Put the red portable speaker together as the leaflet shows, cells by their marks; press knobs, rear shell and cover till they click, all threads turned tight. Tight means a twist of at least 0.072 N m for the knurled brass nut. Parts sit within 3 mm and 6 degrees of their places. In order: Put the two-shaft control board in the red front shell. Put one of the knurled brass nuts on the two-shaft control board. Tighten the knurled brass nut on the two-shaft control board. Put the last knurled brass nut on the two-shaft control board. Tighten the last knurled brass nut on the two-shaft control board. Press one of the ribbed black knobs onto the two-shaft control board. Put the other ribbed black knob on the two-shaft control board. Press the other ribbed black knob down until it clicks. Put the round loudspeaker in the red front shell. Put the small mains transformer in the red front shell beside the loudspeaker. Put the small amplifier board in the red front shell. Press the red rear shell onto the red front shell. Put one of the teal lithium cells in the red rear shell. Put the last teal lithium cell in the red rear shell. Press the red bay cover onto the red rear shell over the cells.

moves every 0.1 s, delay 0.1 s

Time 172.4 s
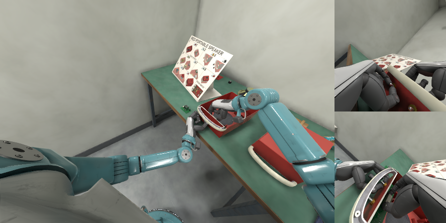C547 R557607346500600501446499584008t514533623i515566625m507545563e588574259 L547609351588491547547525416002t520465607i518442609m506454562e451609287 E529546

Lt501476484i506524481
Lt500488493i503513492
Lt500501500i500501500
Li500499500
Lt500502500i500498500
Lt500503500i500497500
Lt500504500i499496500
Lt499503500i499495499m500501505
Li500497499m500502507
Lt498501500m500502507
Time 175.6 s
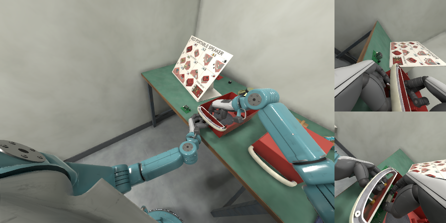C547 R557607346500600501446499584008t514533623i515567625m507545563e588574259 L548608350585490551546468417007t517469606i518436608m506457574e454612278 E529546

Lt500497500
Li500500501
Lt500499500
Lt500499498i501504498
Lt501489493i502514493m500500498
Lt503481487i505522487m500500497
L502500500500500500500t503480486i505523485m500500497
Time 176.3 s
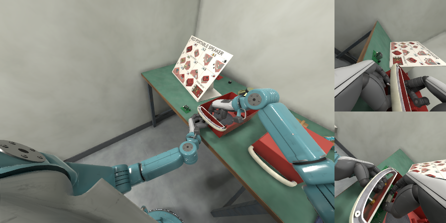C547 R557607346500600501446499584008t514533623i515566625m507545563e588574259 L548608350585490551546468417001t518463605i518438607m506457573e454612278 E529546

Lt503479486m500500497
Lt503478485i505524484m500500497
Lm500500497
Lm500500497
hold
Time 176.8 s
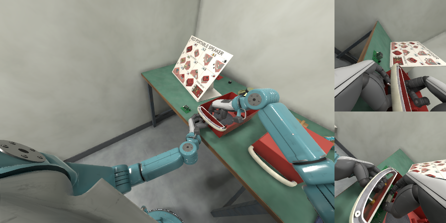C547 R557607346500600501446499584008t514533623i515566625m507545563e588574259 L548608350585490551546468417000t519462605i518438608m506457568e454612278 E529546

Li505524483m500500497
L502500501501500501500
L502500501505500502500m500500497
L502500501509500504500
L502499501511500506500
L503499501513500508500m500499499
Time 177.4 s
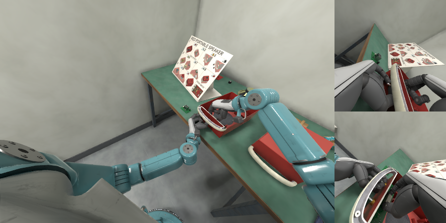C547 R557607346500600501446499584008t514533623i515566625m507545563e588574259 L548608350586489551547476415000t519462605i518438608m506457564e454612278 E529546

L503498501515500508500
L503497501515500508500
L503497501515500508500
L503496500515501508500
L503496500515501508500
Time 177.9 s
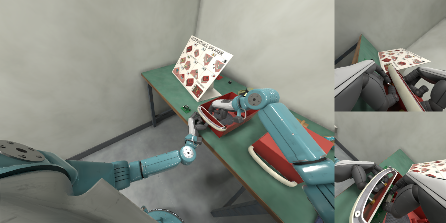C547 R557607346500600501446499584008t514533623i515566625m507545563e588574259 L548608350587490548549504413000t519462605i518438608m506456563e453611282 E529546

L503496500515500508500
L503495500514500507500
L503495500512500506500
L503495500508501503500
hold
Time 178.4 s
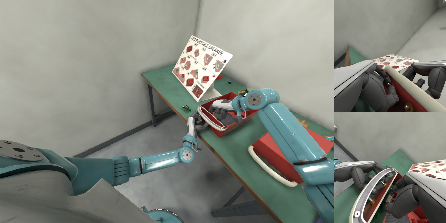C547 R557607346500600501446499584008t514533623i515566625m507545563e588574258 L548609350588490546547528416001t520462606i518438608m506456563e452610285 E529546

hold
R499511498
R499509498
R499507499
R499506499
R499505498
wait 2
R499505499 L503495500
hold
R500500500500500500500 L500500500500500500500
hold
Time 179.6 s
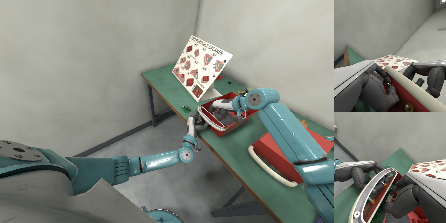C547 R557607346500600501446499584008t514533623i515566625m507545563e588574258 L548608349588490545546528416001t519462606i518438608m506456563e452609286 E529546

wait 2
Rt506538481i508461481 Lt501481487i505522485m500499500
Rt502517495i503482495 Lt500492495i502510495
Rt500499500i500501500 Lt500501500i500500501m500501500
Li500499500m500501500
Rt500499499i500502500 Lt500502500i500498500
Rt500499500i500502500 Lt500503501i499497500
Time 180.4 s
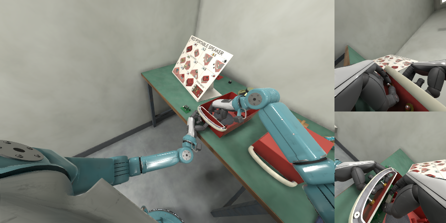C547 R557607346500600501446499584012t514530624i515569625m507545563e588574258 L548608349588490546546528416002t519464606i518437608m506456563e452609286 E529546

Rt500496500i500504500m500500501 Lt500503500
Rt501489500i500508500m500499505 Lt500502500i500498500
Rt501489500m500500506 Li500498500
Rt501494500i500503500m500500506 Li500499500
Ri500498500m500500506 Lt499502500i500501500m500500504
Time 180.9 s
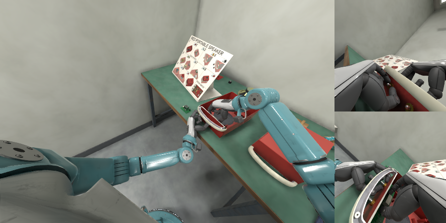C547 R557607346500600501446499584024t515521624i515576625m507544567e588574258 L548608349588490545546529416006t519466606i517434608m506456563e452609286 E529546

Rt500501501m500499505
Lt499502500m500500505
Ri500499500 Li500501500m500500505
Lt499502501m500500506
R500501499 L501498500499500499500m500500505
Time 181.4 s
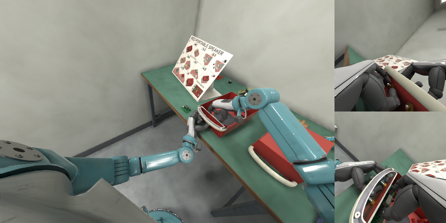C547 R557607346500600501446499584024t515520625i515574625m507543574e588573258 L548608349588490545546528416008t518469606i517435608m506456570e452609286 E529546

R500501499499500500500 L502496500498500499500
R500494499t501500500 L502497500494500497500
R501484501 L500499500490500494500m500500501
R502471502 L497500498487500493500
R503462503 L494501497486500492500
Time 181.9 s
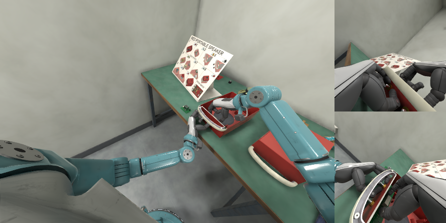C547 R557604345500600500446500584023t515521625i515574625m507543574e588572259 L548607349588489546548519414009t518470607i517436608m506457574e452610284 E529546

R503459502 L489501494487500493500
R503461502 L483500491489500494500
R502470502 L478500488493500496500
R502480501 L476500487497500498500
R501490500 L481501490e479501494
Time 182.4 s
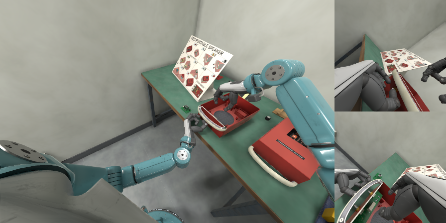C547 R558584347500600500446500584023t515521625i515574625m507543574e589562263 L541607346587489549548495413009t517470607i517436608m506457574e446613276 E529546

L487500493e486500498
L494500496
L498500499
hold
L500500500499500500500
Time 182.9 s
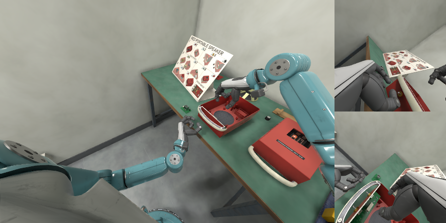C547 R558582347500600500446500584023t515521625i515574625m507543574e589561264 L535607342587489549548494413009t517470607i517436608m506457574e440613274 E529546

hold
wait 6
Li500500501
Lt501505507i499493509m499499508
Lt500518516i498480516m499493528
Lt501532517i504466515m498467546
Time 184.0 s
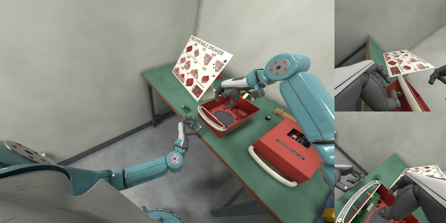C547 R558582347500600500446500584023t515521625i515574625m507543574e589561264 L535607342587489549548493413014t518473611i517431614m506457578e440613274 E529546

Lt501534510i506468507m501443542
Lt498524501i505485500m501451524
Lt497513498i504493498m501468504
Lm501485499
hold
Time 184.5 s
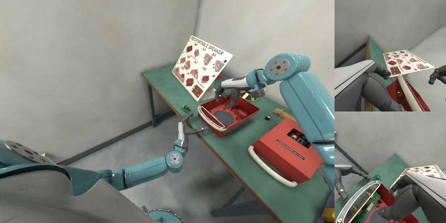C547 R558582347500600500446500584023t515521625i515574625m507543574e589561264 L535607342587489549548493413096t516511623i523399626m506400625e440613274 E529546

hold
L496499502500502501500t500496501i500503500m500507500
L492498504500504502500t500491501i500509500m500513500
L486496507499508504500t500486501i500509500m500513500
L480494510498513505500t500487500m500513500
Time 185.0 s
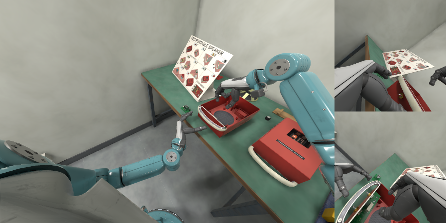C547 R558582347500600500446500584023t515521625i515574625m507543574e589561264 L533607343589491545545494411087t516506624i523405627m507404625e437613275 E529546

L475492513499516505500t499488500i501507499m500512500
L473491515501517505500t499488500i501510499m500512500
L472491516502518505500t500486500i500510500m500512500
L472491516503519505500i500512500m500505500
L471491516504518504500t500497500i500505500m500504500
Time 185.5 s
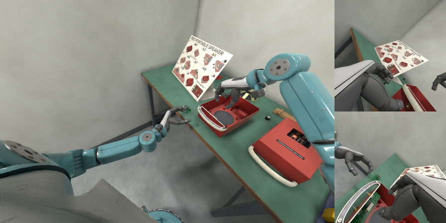C547 R558582347500600500446500584023t515521625i515574625m507543574e589561264 L520603349599501516516498401051t515486624i524417625m506422625e414602288 E529546

L471491517504518504500t500498500i500505500m500502500
L470491517504518506500t500498500m500503500
L469491517504517507500t501485497i499507499m500508498
L467491517504516508500t500498500i500501500m500501500
L466490517505516509500t500502500m500498500
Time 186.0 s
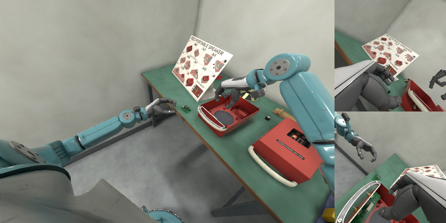C547 R558582347500600500446500584023t515521625i515574625m507543574e589561264 L504599357598511484484505401034t516476623i523426625m506428624e402593290 E529546

L466488517505514511500m500496501
L467488517503512514500e483467523
L469488516502510516500e482461524
L470488515502508517500
R500500500 L472489514502506518500
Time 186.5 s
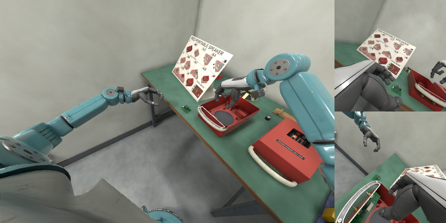C547 R558582347500600500446500584023t515521625i515574625m507543574e589561264 L485593365587535464461504408042t515482624i524425625m506425625e395581299 E529546

L475490513502504519500
L477491512502502519500
L478491510503501519500
L479491509504500518500
L481492509505499518500
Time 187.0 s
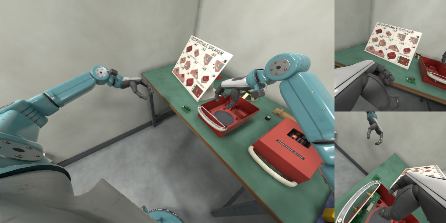C547 R558582347500600500446500584023t515521625i515574625m507543574e589561264 L472589371567563462457493410042t515482624i524425625m506425625e390563306 E529546

L482493509505498518500
L482492508506497518500
L482492508508497517500
L483493507509498516500
L484494507510499516500
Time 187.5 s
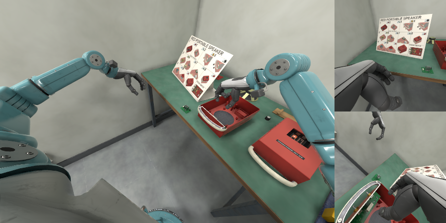C547 R558582347500600500446500584023t515521625i515574625m507543574e589561264 L461586376545586474464490407042t515482624i524425625m506425625e388554308 E529546

L484493507511500516500
L484494507511502515500
L484494507511504514500
L486495506510508513500
L487495506509510512500
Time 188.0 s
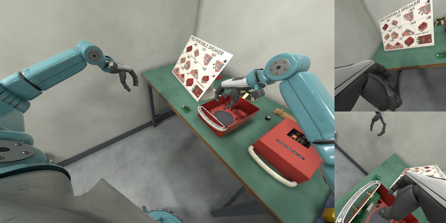C547 R558582347500600500446500584023t515521625i515574625m507543574e589561264 L450583381516598492460499408042t515482624i524425625m506425625e387549308 E529546

L488496505507511511500
L490497504505511509500
L493498503504509507500
L496499502502505504500
L498499501501502502500
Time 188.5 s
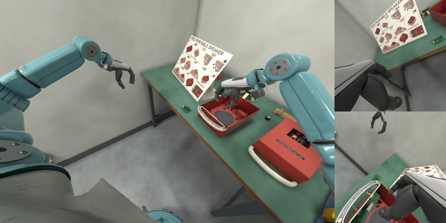C547 R558582347500600500446500584023t515521625i515574625m507543574e589561264 L445582383501600500446500416042t515482624i524425625m506425625e387548308 E529546

hold
hold
hold
B501497494
B502492483
B504486471
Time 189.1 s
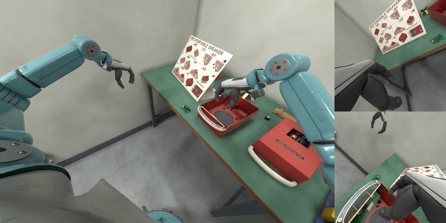C547 R559582347500600500446500584023t515521625i515574625m507543574e590561264 L445582383500600500445500416042t515482624i524425625m506425625e387548308 E529546

R502500500500500500500 B506480460
B507475451
B507471442
B508468435
B509466429
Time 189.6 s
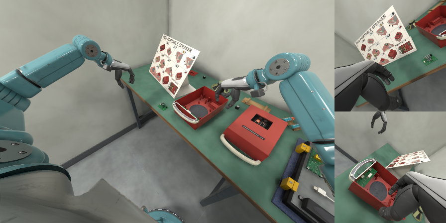C547 R559582347500600500446500584023t515521625i515574625m507543574e592560261 L445582383500600500445500416042t515482624i524425625m506425625e392548310 E529546

B509464425
B509462423
B509462423
B509463425
B508465429
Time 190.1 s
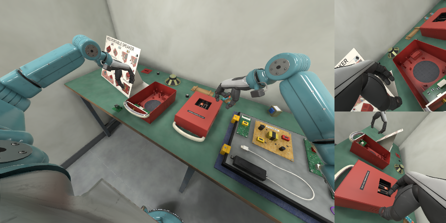C547 R558582347500600500446500584023t515521625i515574625m507543574e589560264 L445581383500600500445500416042t515482624i524425625m506425625e387548308 E529546

B508468435
B507472442
B507476450
R499500500 B506480460
B504486471
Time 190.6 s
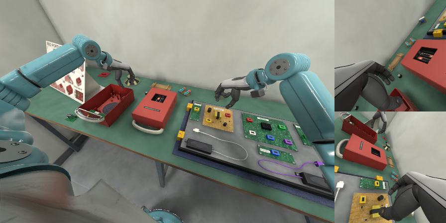C547 R558582347500600500446500584023t515521625i515574625m507543574e590560262 L445581383500600500445500416042t515482624i524425625m506425625e389548309 E529546

B502492482
hold
hold
hold
hold
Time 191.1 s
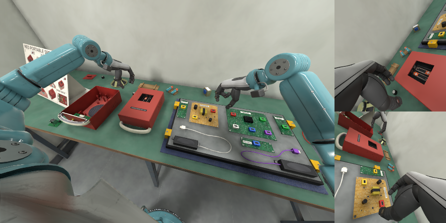C547 R558582347500600500446500584023t515521625i515574625m507543574e589561264 L445581383500600500445500416042t515482624i524425625m506425625e387548308 E529546

hold
L499503505
L498508512
L497515523
L495521533
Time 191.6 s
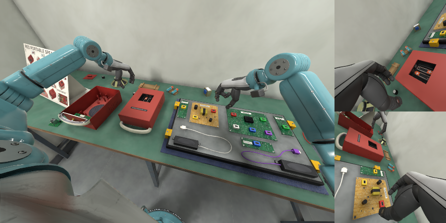C547 R559582347500600500446500584023t515521625i515574625m507543574e589560264 L444583386500600500445500416042t515482624i524425625m506425625e388550309 E529546

L494526540500501500500
L493528543
L495529538
L496528529
L497527518
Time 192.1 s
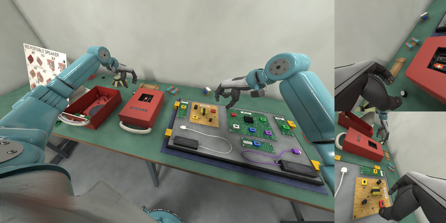C547 R559582347500600500446500584023t515521625i515574625m507543574e589560264 L441596405501600499444500417042t515482624i524425625m506425625e404560320 E529546

L498524509
L499518503
L499511501
L500505500
hold
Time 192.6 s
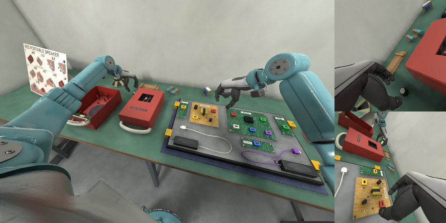C547 R559582347500600500446500584023t515521625i515574625m507543574e589560264 L440607410500600500444500417042t515482624i524425625m506425625e409564322 E529546

hold
hold
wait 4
L500502499
L501505498
L503510498
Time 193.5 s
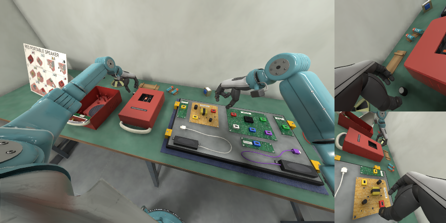C547 R558582347500600500446500584023t515521625i515574625m507543574e589560264 L441608410500600500444500417042t515482624i524425625m506425625e409564322 E529546

L505514497
L504515497
L503512498
L501508499
L500505499
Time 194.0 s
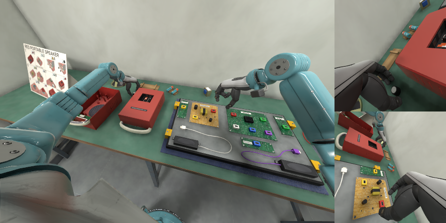C547 R559582347500600500446500584023t515521625i515574625m507543574e589560264 L442615409500600500444500417042t515482624i524425625m506425625e409567321 E529546

L500502500
hold
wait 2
Lt500495500i500505500m500504500
hold
Li500505500m500505500
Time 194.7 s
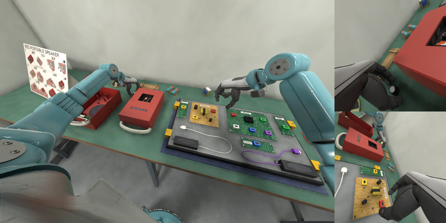C547 R559582347500600500446500584023t515521625i515574625m507543574e589560264 L443615408500600500444500417038t515480624i524427625m506427625e409567321 E529546

Lt500496500i500505500m500505500
Li500505500m500504500
Lt500497500i500505500m500504500
Lt500497500i500505500m500505500
Lt500497500i500505500
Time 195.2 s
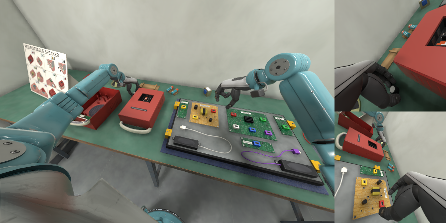C547 R559582347500600500446500584023t515521625i515574625m507543574e589560264 L442615409500600500444500417026t516475624i524434625m506433625e409567321 E529546

Lt500496500i500505500m500505500
Li500506500m500505500
Lt500496500i500506500m500505500
Lt499501500i500506500m500505500
Lt500497499i500502499m500501499
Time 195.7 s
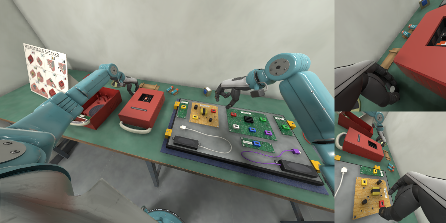C547 R559582347500600500446500584023t515521625i515574625m507543574e589560264 L442615409500600500444500417016t516471624i524442626m506440626e409567321 E529546

Lt501490497i499504498m500503498
Lt502482495i498505497m499505497
Lt502482495i498507497m499507497
Li498508497
Lm500508497
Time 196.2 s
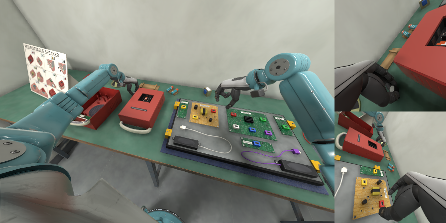C547 R559582347500600500446500584023t515521625i515574625m507543574e589560264 L442615409500600500444500417013t516469624i524442625m506440625e409567321 E529546

hold
Lt501485495
hold
R501500498 L500499500
R503501495 L500497500
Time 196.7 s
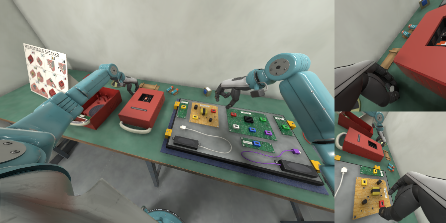C547 R559582347500600500446500584023t515521625i515574625m507543574e589560264 L442615408500600500444500417013t516469624i524442625m506440625e409567321 E529546

R507501489 L500493500
R511502482 L500488500
R513503478 L500482499500501500500
R514503477500499500500 L500477497501502498500
R512502480 L498475494504504496500
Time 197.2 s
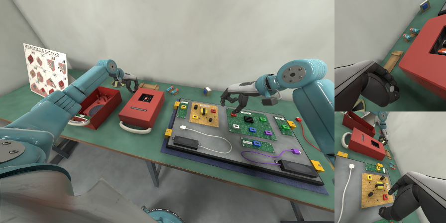C547 R563583339500600500446500584023t515521625i515574625m507543574e594564258 L442609408500600501444501417013t516469624i524442625m506440625e408566321 E529546

R508501486 L497474491507506493500
R504501492 L496475487509507490500
L495476484510508488500e468491478
L495476482511507488500
L496476481512506488500
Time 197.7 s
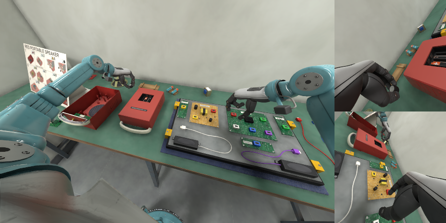C547 R567583333500600500445500584023t515521625i515574625m507543574e599567253 L441595402517597515436522426013t516469624i524442625m506440625e396562313 E529546

L498478480512504489500
L500481481510502491500e478493474
L501485481509501492500e486508476
L501486479509500492500
L503483472511499491500
